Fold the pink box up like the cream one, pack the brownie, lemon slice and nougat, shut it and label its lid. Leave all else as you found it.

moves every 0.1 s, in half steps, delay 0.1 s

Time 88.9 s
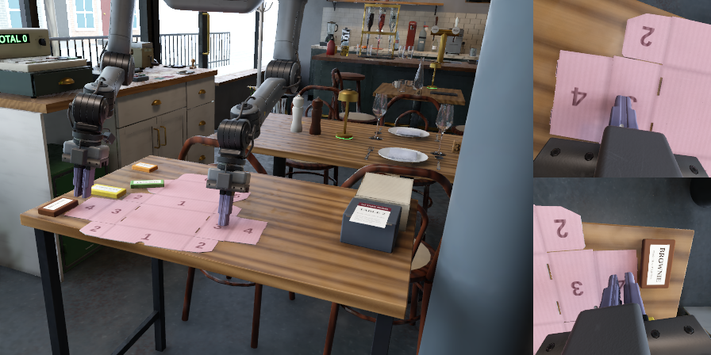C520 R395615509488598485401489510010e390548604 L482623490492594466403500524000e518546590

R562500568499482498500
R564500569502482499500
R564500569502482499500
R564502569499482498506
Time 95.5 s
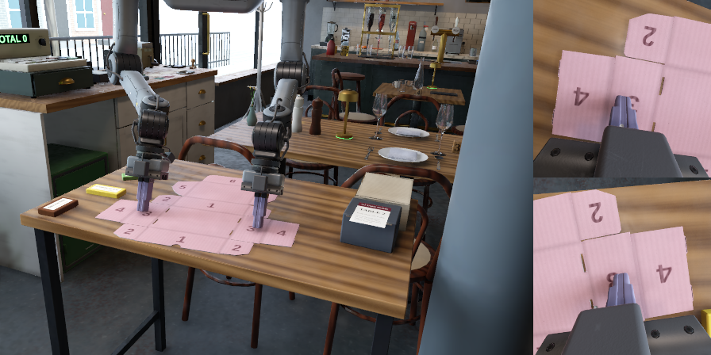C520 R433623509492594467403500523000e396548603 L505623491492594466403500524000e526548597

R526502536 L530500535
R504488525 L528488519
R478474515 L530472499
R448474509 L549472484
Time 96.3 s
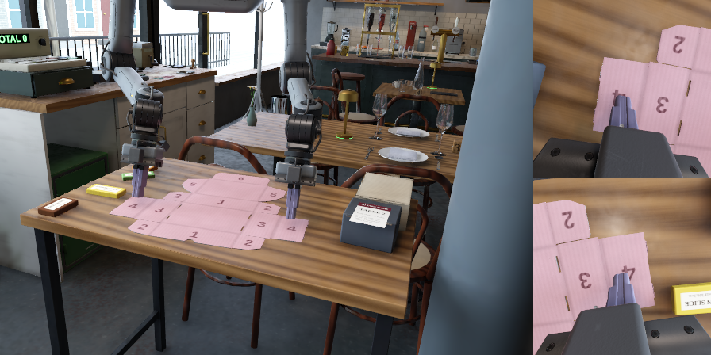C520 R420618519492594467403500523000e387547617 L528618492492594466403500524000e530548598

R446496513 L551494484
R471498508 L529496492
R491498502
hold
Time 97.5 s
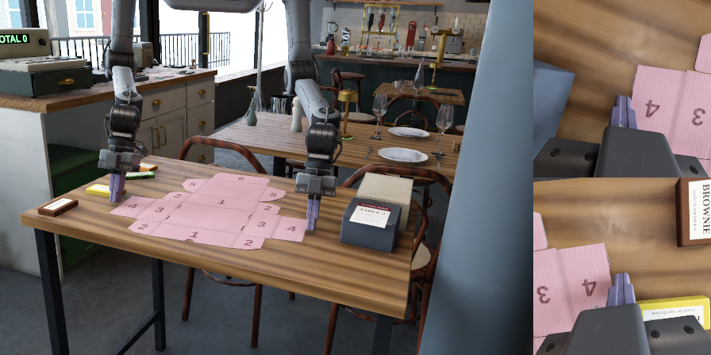C520 R409624519492594467403500523000e388547620 L535624489492594467403500523000e533547593

R512502498 L487502503
R513494497 L487494503
R510484497 L491484502
R510464497 L491466502
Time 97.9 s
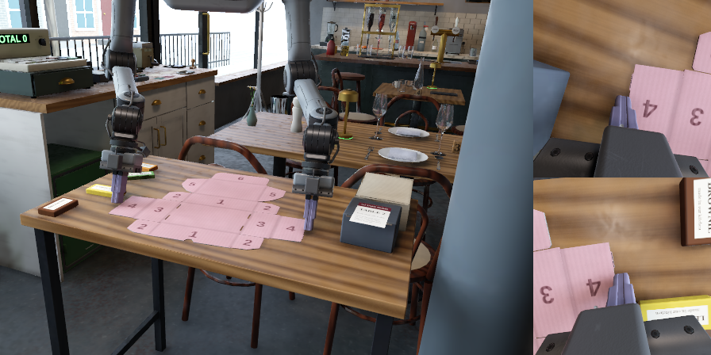C520 R411623519492594467403499523000e388547619 L534623489492594466403500523000e532547594

R517450496 L481452505
R529448495 L469448507
R529458495 L469458507
R500490500 L500494500
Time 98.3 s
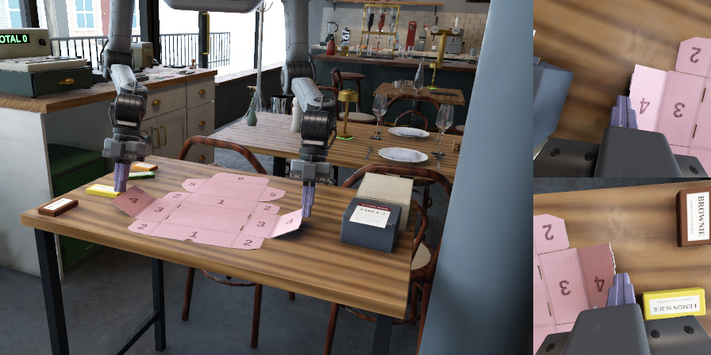C520 R414614518491594467403499524000e386547618 L531614490493594466403501523000e530547597

R465528508 L535530492
R465554510 L536552494
R484558505 L520558497
R494538502 L506538498
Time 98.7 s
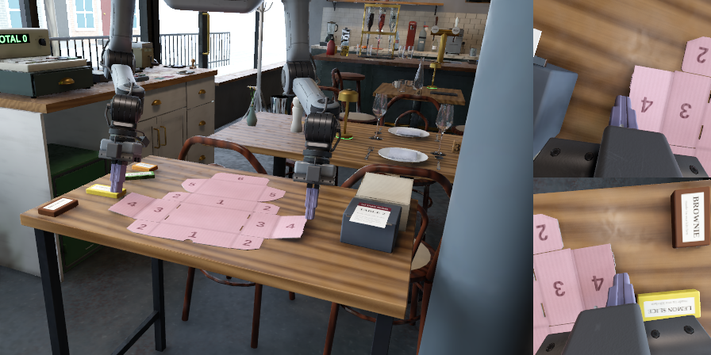C520 R410620519492594467403500523000e388547620 L535620489492594467403500523000e532547594

hold
L500500500
hold
R500500500 L498500501
R502502499 L491502502
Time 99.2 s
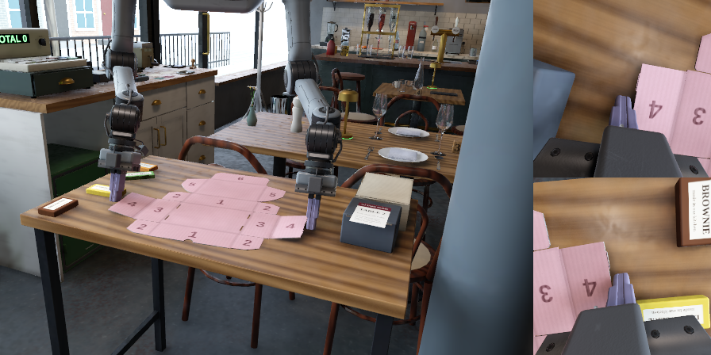C520 R409623519492594467403500523000e388547620 L535623489492594466403500523000e533547593

R505500496 L483500501
R512482496 L480482503
R519462495 L480462503
R529454495 L472454507
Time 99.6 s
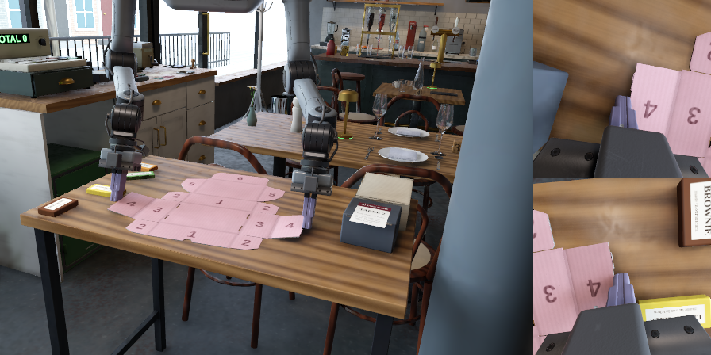C520 R410622518492594467403500524000e388547620 L533621489492594466403500523000e532547594

R538454493 L463456509
R547462491 L453464512
R554472487499498498500 L449474513
R558484486 L444484514
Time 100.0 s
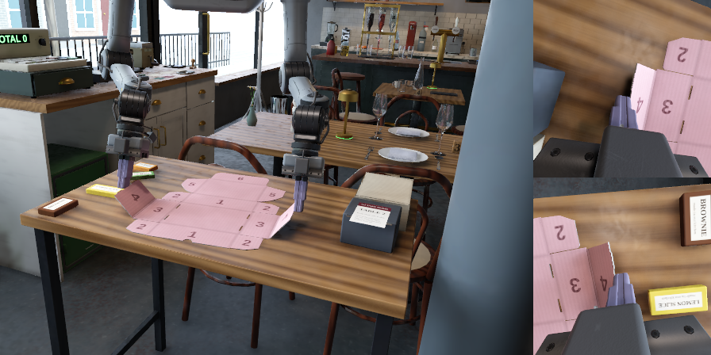C520 R419611517491594467403499523000e386547614 L524611491492594466403500523000e528548599

R558490486 L444490514
R556498486 L444502514
R544506490 L458506511
R490498503 L510498497
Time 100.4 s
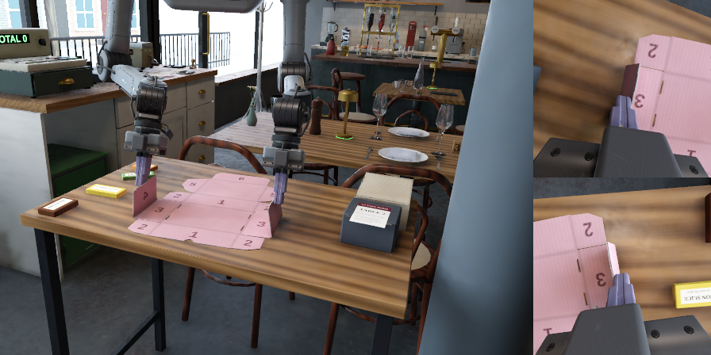C520 R429610514492594467403500523000e388547608 L514610494492594466403500523000e527548601

R439484516 L563484485
R431472517 L566470486
R457466507 L541464485
R480476472 L507476464
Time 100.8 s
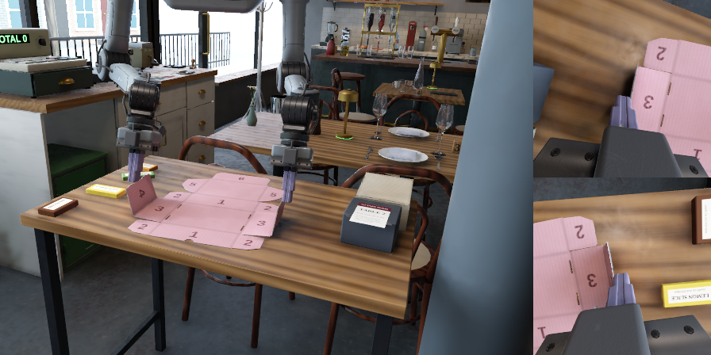C520 R422607516492594467403500523000e385547613 L521607492492594466403500523000e526548600

R498492437 L473492444
R508500417 L458500429
R508506414 L455506428
R510520420 L455520434
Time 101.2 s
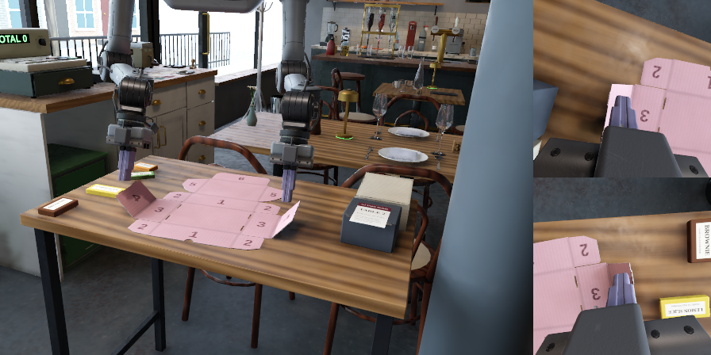C520 R420604505492594467403500523000e390548606 L518604481492594466403500523000e526546589

R510536430 L459536443
R509554457 L474554467
R509568485 L485566491
R505562503 L492564506
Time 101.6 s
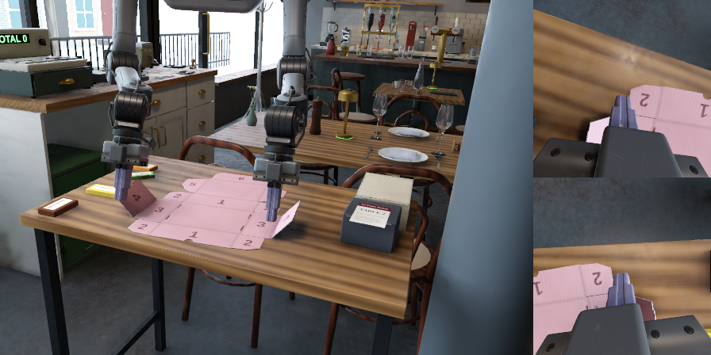C520 R422613490492594467403500523000e400546592 L509613469492594467403500523000e525542575

R503546503 L495546504
R502522499 L497522500
hold
R501500502 L500500500
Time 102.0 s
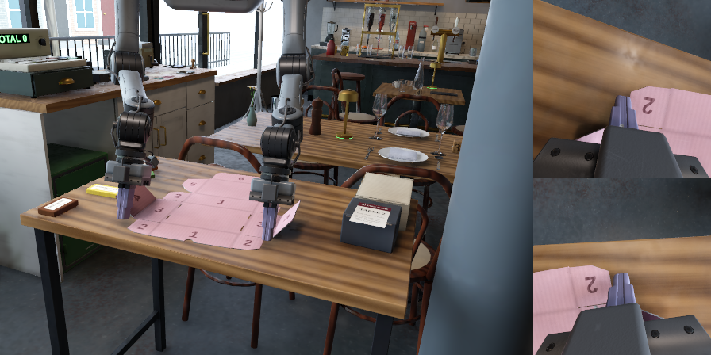C520 R423622490492594467403500523000e401546591 L509621470492594466403500523000e525541573

hold
R500502500 L500502500
R503508500 L503508500
R504514502 L503514500
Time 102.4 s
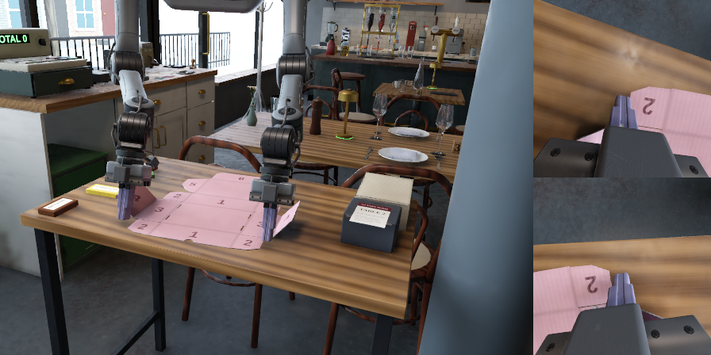C520 R423622490492594467403500523000e402546591 L509622470492594466403500523000e525541573

R503512500 L503512500
R502508499 L498508501500502500500
R506504498 L491504502
R510502497 L487502503
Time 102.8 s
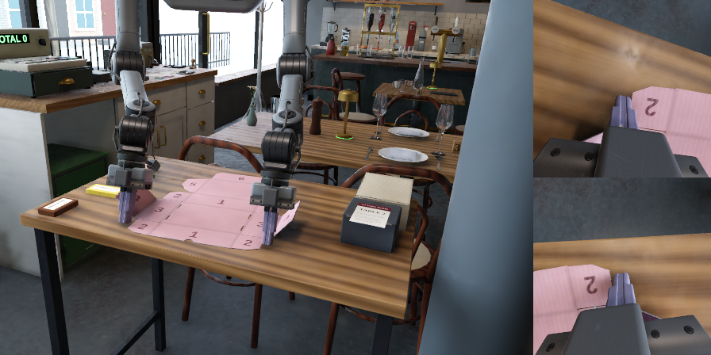C520 R424624490492594467403500523000e402546591 L509624470492594466403500524000e525540572

R513496497 L487496503
R509488498 L494486502
R506476498 L493474501
R509466498 L488466502
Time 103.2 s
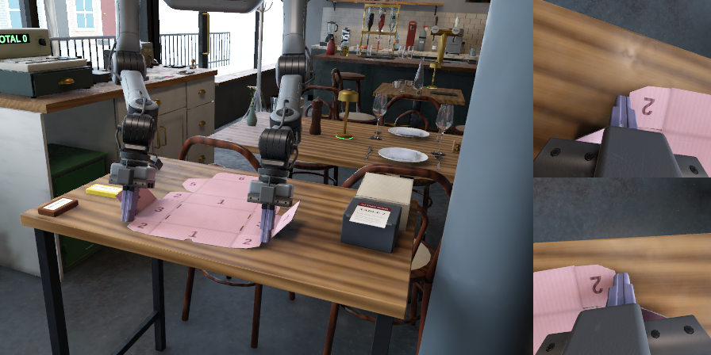C520 R426622490492594467403500523000e403546590 L507622470492594466403500524000e525541573

R515464496 L483464504
R516470497 L484472505
R498492501 L501494502
R479518506e489502506 L520520497
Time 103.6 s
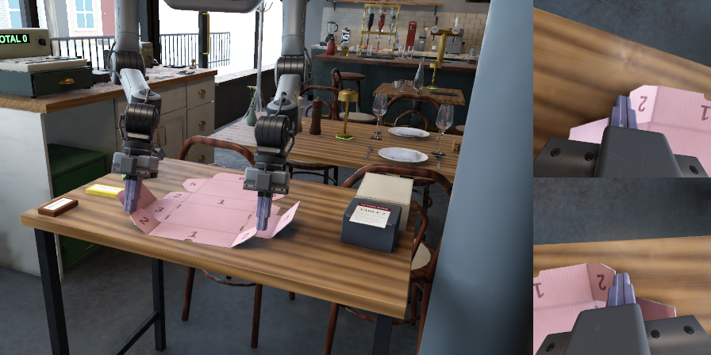C520 R428616489492594467403500523000e402546590 L505615471492594466403500524000e524542576

R477536506 L522536495
R487540503 L512538496
R496526501 L506524498
L504508499
